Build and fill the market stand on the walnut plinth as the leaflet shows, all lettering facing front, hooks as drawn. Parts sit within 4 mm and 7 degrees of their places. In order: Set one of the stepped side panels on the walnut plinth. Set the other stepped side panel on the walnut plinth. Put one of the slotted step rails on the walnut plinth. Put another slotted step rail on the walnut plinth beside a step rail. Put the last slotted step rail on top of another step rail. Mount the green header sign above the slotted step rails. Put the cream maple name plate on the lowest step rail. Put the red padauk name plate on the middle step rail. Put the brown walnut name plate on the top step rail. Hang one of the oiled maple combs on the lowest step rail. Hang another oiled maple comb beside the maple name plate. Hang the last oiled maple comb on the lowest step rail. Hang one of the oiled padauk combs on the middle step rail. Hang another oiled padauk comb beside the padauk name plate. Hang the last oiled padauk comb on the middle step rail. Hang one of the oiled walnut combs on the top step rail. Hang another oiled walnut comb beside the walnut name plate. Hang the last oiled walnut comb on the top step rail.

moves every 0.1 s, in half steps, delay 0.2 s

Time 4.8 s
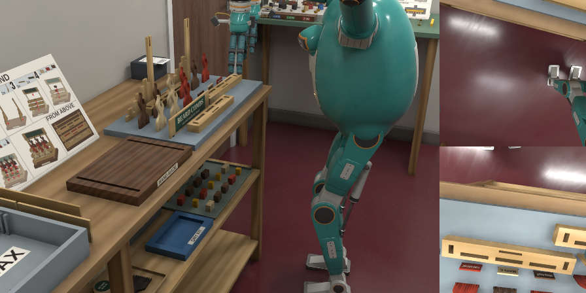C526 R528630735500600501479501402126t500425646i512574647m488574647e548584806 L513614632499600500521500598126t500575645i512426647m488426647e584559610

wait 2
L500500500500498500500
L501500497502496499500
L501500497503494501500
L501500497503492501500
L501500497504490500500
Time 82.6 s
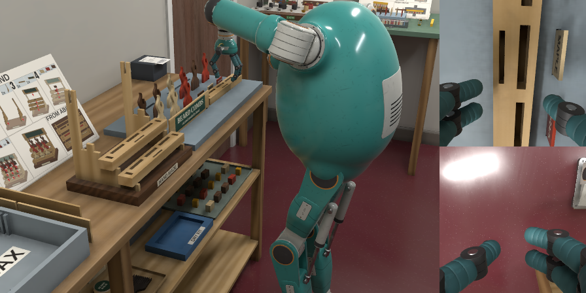C526 R632775744500600501446501416021t500480646i512518646m488518646e657649764 L504665752499600501410499543054t500536645i512466647m488465646e499590680

L500522500
hold
hold
Lt500496500i500504500m500504500
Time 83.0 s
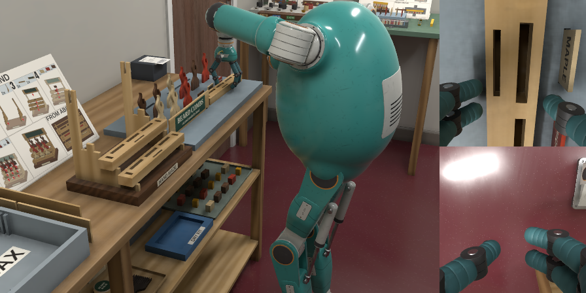C526 R632775744500600501446501416021t500480646i512518646m488518646e657649764 L504670753499600501410499543054t500536645i512466647m488465646e499593680

Lt500495500i500505500m500505500
Li500505500m500505500
Lt500495500i500505500m500505500
Lt500496500i500505500m500505500
Lt500495500i500501500m500505500
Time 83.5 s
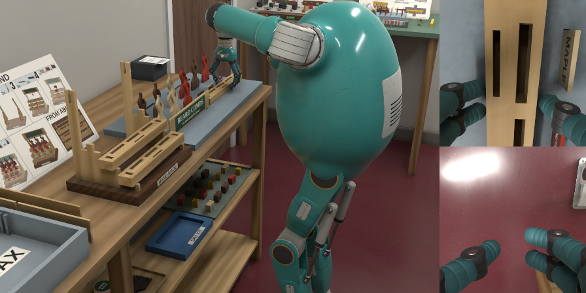C526 R632775744500600501446501416021t500480646i512518646m488518646e657649764 L504670753499600501410499543045t500531645i512470647m488470647e499593680

Lt500501500m500501500
Lt500492498i500507498m500506498
Lt500483495i500515496m500513496
Lt500476491i500520494m500518494
L500498500
L500484500t500477492m500518495
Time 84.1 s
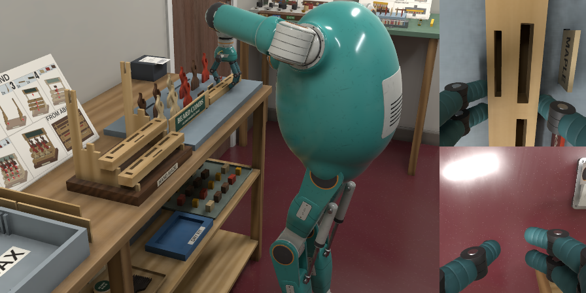C526 R632775744500600501446501416021t500480646i512518646m488518646e657649764 L504671753499600501410499543037t500527645i512473646m488474646e499593680

L500462500i500519494
L500436500
L501416497
L496408484
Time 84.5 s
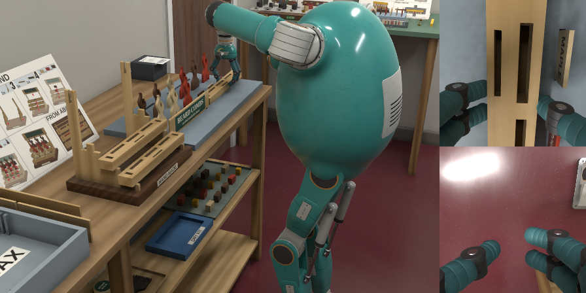C526 R632775744500600501446501416021t500480646i512518646m488518646e657649764 L504665753499600501410499543036t500527645i512473646m488474646e499588680

L489414468
L477440438
L469470413498498501500
L466486402e443458415
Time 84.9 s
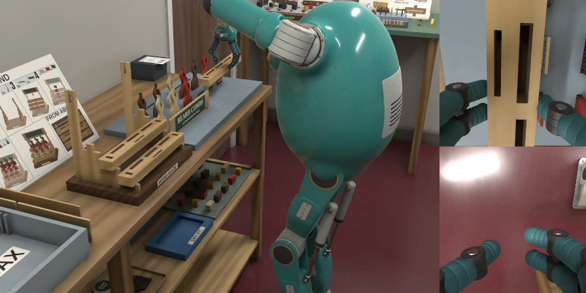C526 R632775744499600501446501416021t500480646i512518646m488518646e657649764 L502646748499600501410498543036t500527645i512473646m488474646e493576671

L465488400e450462415
L465490400
L465492400496500500500
L463490400
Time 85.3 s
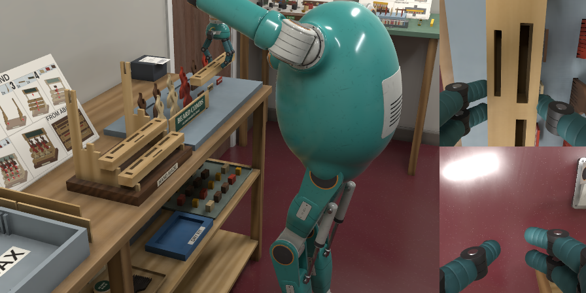C526 R632775744500600501446501416021t500480646i512518646m488518646e657649764 L494643726498600501409498542036t500527645i512473646m488474646e480568652

L464490402
L466490402496498502500
L465490400
L464490402
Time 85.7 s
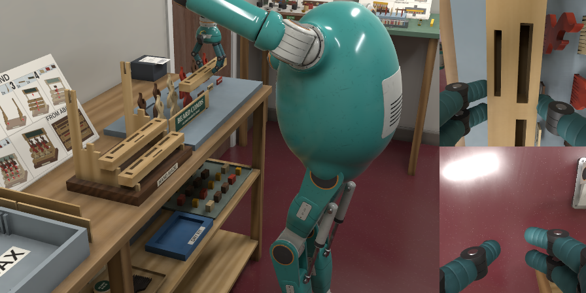C526 R632775744500600501446501416021t500480646i512518646m488518646e657649764 L486641705498600500409498542036t500527645i512473646m488474646e474564631

L464490402497500499500
L466488402e506492400
L466488402496498500500e512494404
L466488402e517500404
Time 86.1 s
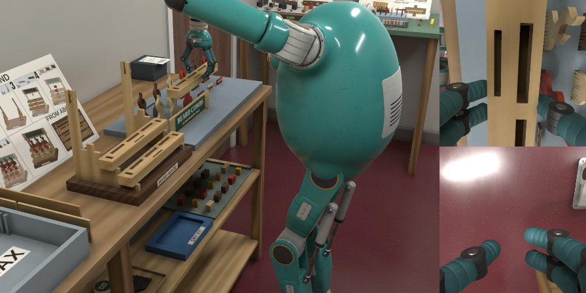C526 R632775744500600501446501416021t500480646i512518646m488518646e657649764 L478639683497600499409498541036t500527645i512473646m488474646e473563608

L463492400e522506407
L464490402498500501500
L466488402
L466490402496500502500
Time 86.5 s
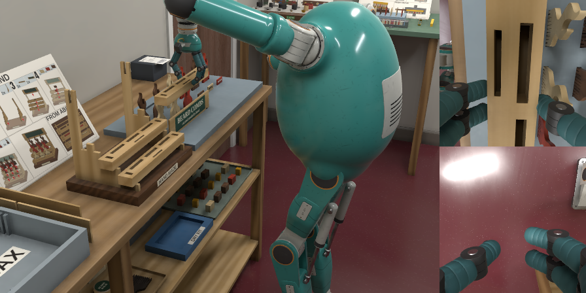C526 R632775744499600501446501416021t500480646i512518646m488518646e657649764 L470637661497600498409498541036t500527645i512473646m488474646e478564587

L466490402
L464490402
L464490402498498501500
L464488402496498502500
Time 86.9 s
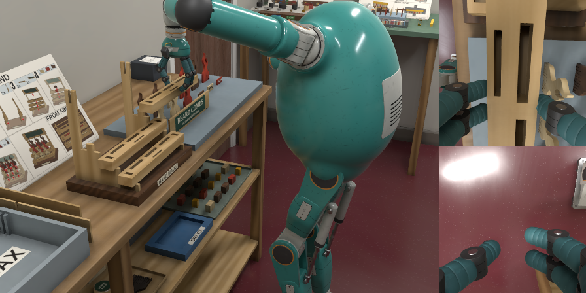C526 R632775744500600501446501416021t500480646i512518646m488518646e657649764 L463635639496600497409498541036t500527645i512473646m488474646e487568568

L466488402
L464490402
L461492406
L445496419496498502500
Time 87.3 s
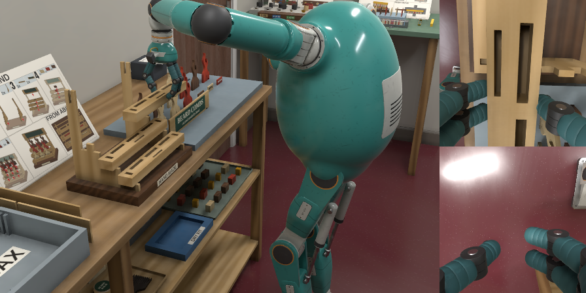C526 R632775744500600501446501416021t500480646i512518646m488518646e657649764 L455633617496600496408498540036t500527645i512473646m488474646e498572555

L425500440
L415508477
L418516506
L445524514e463492537
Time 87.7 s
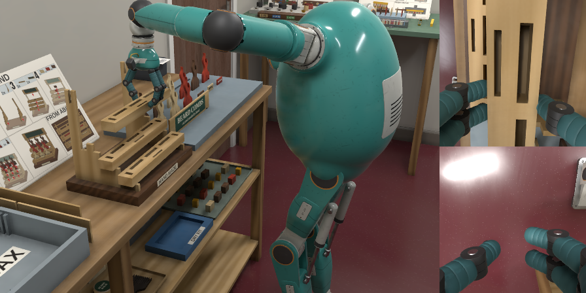C526 R632775744500600501446501416021t500480646i512518646m488518646e657649764 L441632601496600495408498539036t500527645i512473646m488474646e497573556

L475528513
L494516507
L501508502
hold
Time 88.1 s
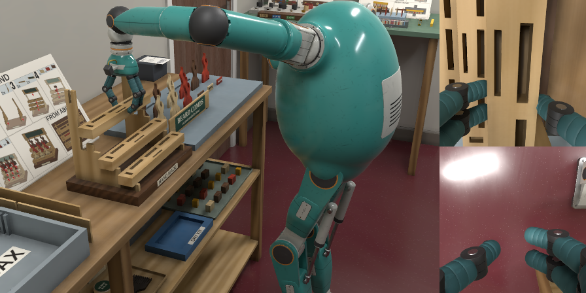C526 R632775744500600501446501416021t500480646i512518646m488518646e657649764 L431638604496600494408498539036t500527645i512473646m488474646e492572561

hold
hold
L498506501498500501500
L499514503498502501500
L499514503
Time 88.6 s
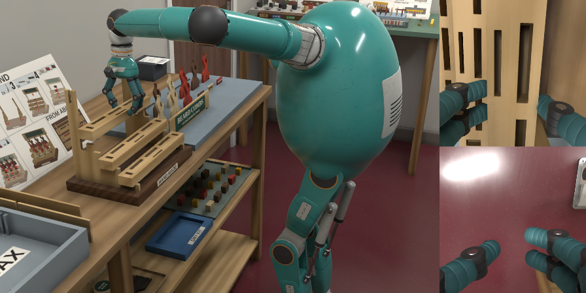C526 R632775744500600501446501416021t500480646i512518646m488518646e657649764 L431638604495600494408498539036t500527645i512473646m488474646e491572561

L500508500
L498504501
L498502501
L498502501
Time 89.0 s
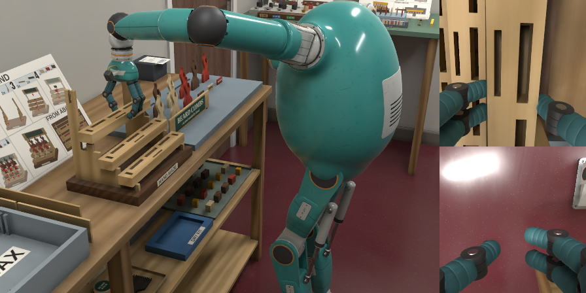C526 R632775744500600501446501416021t500480646i512518646m488518646e657649764 L431641604495600494408498540036t500527645i512473646m488474646e491573561

L498502501
hold
L502502499
hold
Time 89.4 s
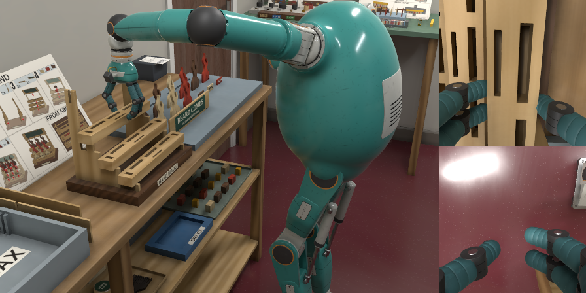C526 R632775744500600501446501416021t500480646i512518646m488518646e657649764 L430642604495600494408498540036t500527645i512473646m488474646e491573562

hold
hold
L500500500502500499500
L502502499504498498500
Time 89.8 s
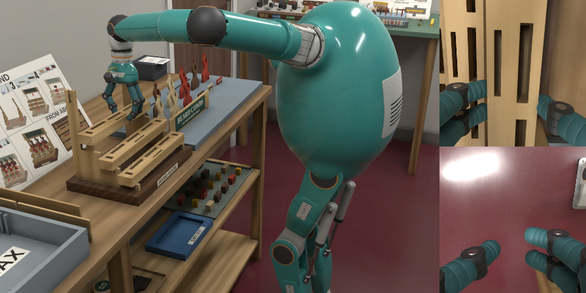C526 R632775744500600501446501416021t500480646i512518646m488518646e657649764 L430642604495600494408498540036t500527645i512473646m488474646e491573561

L502502499
L500502500502500499500
hold
L500500500500502500500
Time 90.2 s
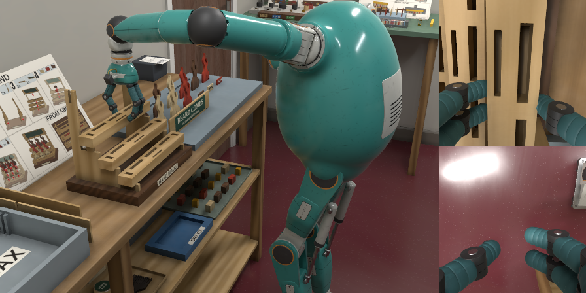C526 R632775744500600501446501416021t500480646i512518646m488518646e657649764 L431643604496600496408498539036t500527645i512473646m488474646e491573561

L498500501
L498500501502502499500
hold
L502498499
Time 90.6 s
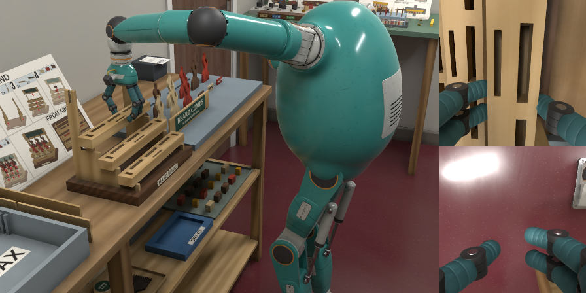C526 R632775744500600501446501416021t500480646i512518646m488518646e657649764 L430643604496600497409498540036t500527645i512473646m488474646e491573561

L502500499500498500500
L500500500502498499500
hold
hold
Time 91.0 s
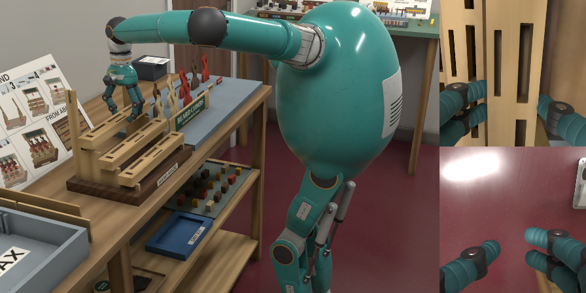C526 R632775744500600501446501416021t500480646i512518646m488518646e657649764 L430643604497600498408498540036t500527645i512473646m488474646e491573561

L500506500
L500514500
L500516500
L500514500t500483495i500515496m500514497
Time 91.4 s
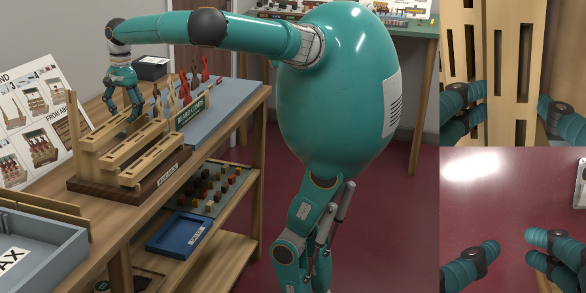C526 R632775744500600501446501416021t500480646i512518646m488518646e657649764 L430645604497600498408498540036t500527645i512473646m488474646e491574561

L500510500t500494499i500505499m500505499
Lt500501500i500499500m500499500
Lt500502500i500498500m500498500
Lt500503500i500497500m500497500
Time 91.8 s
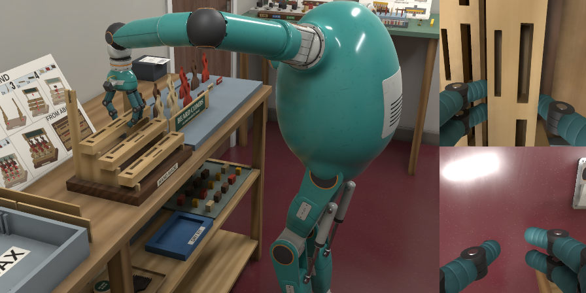C526 R632775744500600501446501416021t500480646i512518646m488518646e657649764 L430647604497600498408498540039t500528645i512472647m488473646e491574561

Lt500503500i500496500m500496500
Lt500506500i500494500m500494500
hold
hold
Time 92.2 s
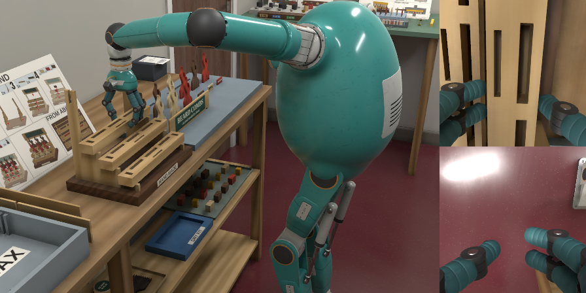C526 R632775744500600501446501416021t500480646i512518646m488518646e657649764 L430647604497600498408498540047t500532645i512468647m488468646e490574561

hold
L500496500
L500480500
L507462501t500496500i500504500m500504500
L532450510t500488500i500512500m500512500
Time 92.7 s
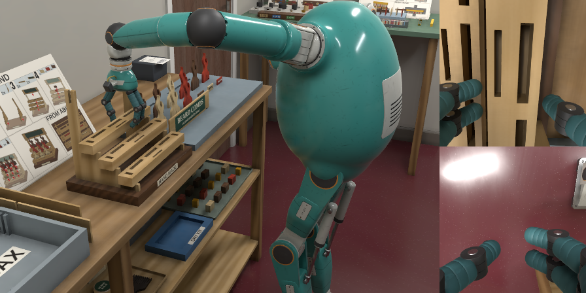C526 R632775744500600501446501416021t500480646i512518646m488518646e657649764 L430646604497600498408498540053t500535645i512465647m488466646e491574561

L562448524i500512500
L579456539t500488500i500512500m500512500
L585466554501500497500t500498500i500502500m500501500
L582482568t500491497i500507498m500507498
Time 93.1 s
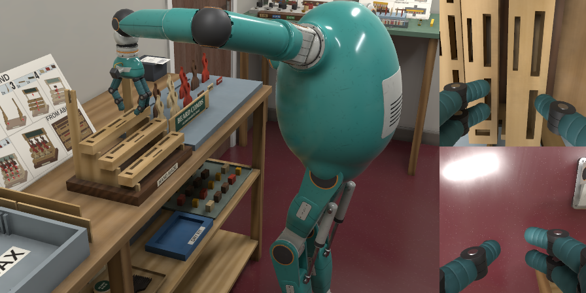C526 R632775744500600501446501416021t500480646i512518646m488518646e657649764 L440636607496600498408498540032t500525645i512476647m488476646e496572557

L574496580t500496500i500505500m500504500
L560512588501500497500
L547524593m500502501e459482552
L538534597503500497500t500493498i500506498m500505499e451480566
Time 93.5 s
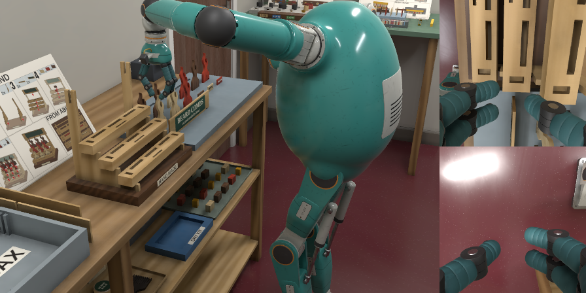C526 R632775744500600501446501416021t500480646i512518646m488518646e657649764 L457633623497600498408498540019t500518644i512482646m488482646e493571560

L530540598t500500501i500501500m500501500e448486573
L525546598t500501501e446494583
L522546595i500498501e450498588
L520546591504500498500
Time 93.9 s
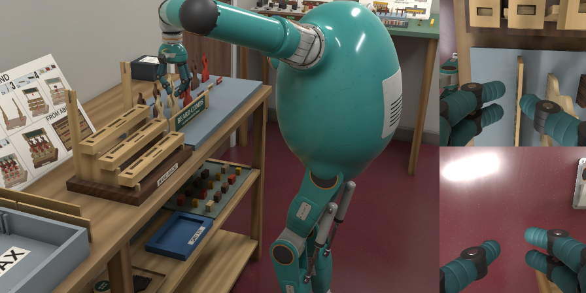C526 R632775744500600501446501416021t500480646i512518646m488518646e657649764 L465641644499600499408499540014t500515645i512485646m488484646e482568576

L518548581
L512542556
L506532530
L504520509
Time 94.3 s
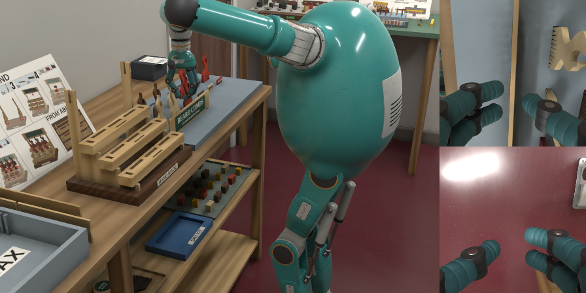C526 R632775744500600501446501416021t500480646i512518646m488518646e657649764 L469651663500600500408500540016t500517646i512484646m488484646e474570593

L501506502
L500500500
hold
L500504500
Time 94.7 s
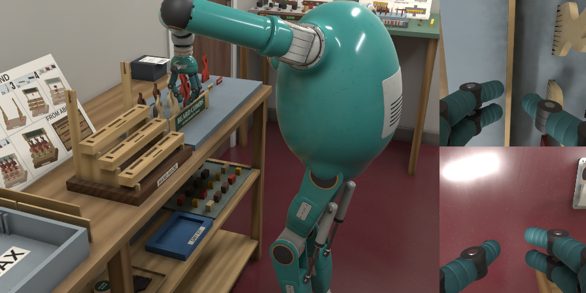C526 R632775744500600501446501416021t500480646i512518646m488518646e657649764 L470654665500600500408500540016t500517646i512484646m488484646e473571595

L504516498
L506530498
L504538498
L502534499
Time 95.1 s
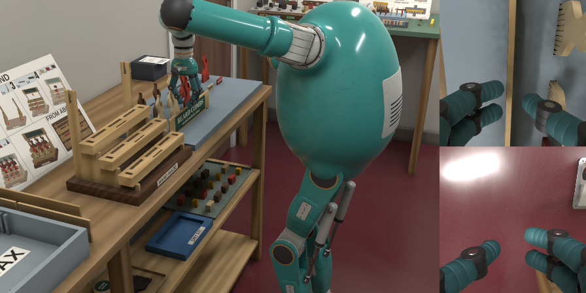C526 R632775744500600501446501416021t500480646i512518646m488518646e657649764 L470658665500600500408500540016t500517646i512484646m488484646e472572596

L502520499
L500506500
hold
Lt500495500i500504500m500503500
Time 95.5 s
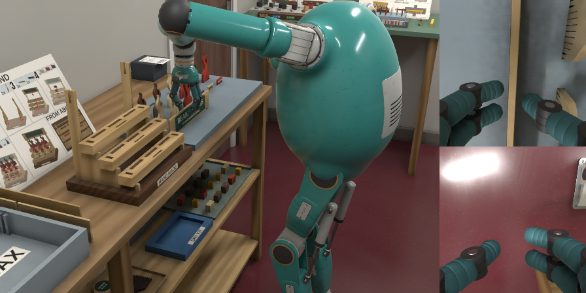C526 R632775744500600501446501416021t500480646i512518646m488518646e657649764 L470662665500600500408500540016t500517646i512484646m488484646e471574597

Li500505500m500504500
Lt500495500i500505500m500504500
Lt500495500i500505500m500504500
Lt500495500i500505500m500504500
Lt500494500i500505500m500504500
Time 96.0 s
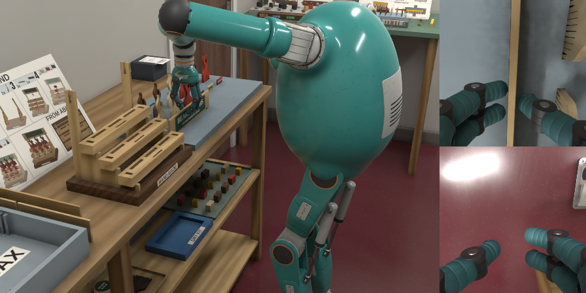C526 R632775744500600501446501416021t500480646i512518646m488518646e657649764 L470663665500600500408500540007t500512646i512489647m488487646e471575596

Lt500500499i500500499m500504500
Lt500495498i500505498m500503499
Lt500486493i500512495m500509496
Lt500477488i500517492m500514493
